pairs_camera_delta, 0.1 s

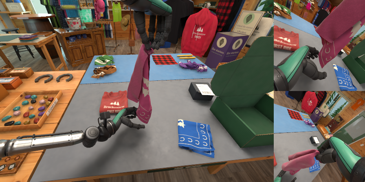R 40 -142 345, 12 71 70, 75 -53 41, 0, tips 14 38 125, 18 51 126, 3 47 125, -13 47 122, -28 49 109. L 18 127 526, 93 22 29, 9 61 -78, 66, tips 15 -6 124, 21 -87 126, 4 -87 125, -12 -88 121, -28 -90 109. Base. Head -6 31. Camera 516, 1 -79 -62

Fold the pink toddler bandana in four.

R: position x=+0 y=+0 z=+0 thumb thumb_x=+3 thumb_y=+23 thumb_z=-9 index index_x=+1 index_y=-15 index_z=-6 middle middle_x=+1 middle_y=-4 middle_z=-2 ring ring_x=+0 ring_y=+0 ring_z=+0 little little_x=+0 little_y=+0 little_z=+0 | L: position x=+25 y=+4 z=+6 rotation rx=+0.0 ry=-0.2 rz=+0.2 grip=-1 thumb thumb_x=+0 thumb_y=+0 thumb_z=+0 index index_x=+0 index_y=+0 index_z=+0 middle middle_x=+0 middle_y=+1 middle_z=+0 ring ring_x=+0 ring_y=+0 ring_z=+0 | base forward=+0 left=+0 turn_left=+0.0 | head pan=-0.1 tilt=+0.1
